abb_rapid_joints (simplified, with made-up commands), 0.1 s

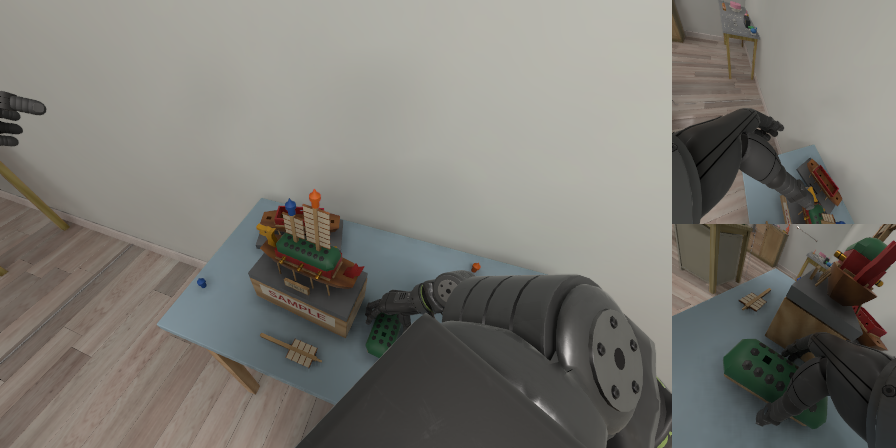R joints -51 24 28 125 68 -57 -37, 226 -318 33, -8 19 -98, 92 39 0, 76, tips 13 -5 104, 20 83 105, 6 84 105, -9 34 55, -18 33 50. L joints 115 38 -82 105 -93 67 -58, 520 4 541, 10 -81 -58, -88 -35 33, 81, tips 13 10 103, 18 -89 104, 3 -90 105, -11 -90 102, -24 -88 86. Torso joints 798. Base. Head -42 47. Camera 111 -54 668, 51 -45 -73, -67 -75 0
T_ROB_R: MoveAbsJ [-51.1,24.1,28.1,125.0,68.4,-56.9,-37.2], v10, fine, tool0;
T_ROB_R: g_MoveTo 76.0;
T_ROB_R: Set_thumb [13.0,-5.0,104.4];
T_ROB_R: Set_index [19.9,83.3,105.4];
T_ROB_R: Set_middle [5.5,83.9,105.4];
T_ROB_R: Set_ring [-8.5,34.3,55.1];
T_ROB_R: Set_little [-18.2,32.6,50.3];
T_ROB_L: MoveAbsJ [115.4,37.8,-82.2,105.3,-93.0,67.1,-57.6], v10, fine, tool0;
T_ROB_L: g_MoveTo 80.6;
T_ROB_L: Set_thumb [12.6,10.3,103.3];
T_ROB_L: Set_index [17.7,-89.0,104.3];
T_ROB_L: Set_middle [3.3,-89.5,105.3];
T_ROB_L: Set_ring [-10.6,-90.1,102.1];
T_ROB_L: Set_little [-23.7,-87.9,85.7];
Set_torso [798.2];
Set_base [0.0,0.0,0.0];
Set_head [-41.8,47.2];

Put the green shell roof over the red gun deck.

T_ROB_R: MoveAbsJ [-51.0,24.1,28.0,124.9,68.2,-56.9,-37.1], v10, fine, tool0;
T_ROB_R: g_MoveTo 73.4;
T_ROB_R: Set_thumb [13.0,-1.9,104.4];
T_ROB_R: Set_index [19.9,80.8,105.4];
T_ROB_R: Set_middle [5.5,81.5,105.4];
T_ROB_R: Set_little [-18.0,32.5,50.4];
Set_base [0.1,0.2,0.0];
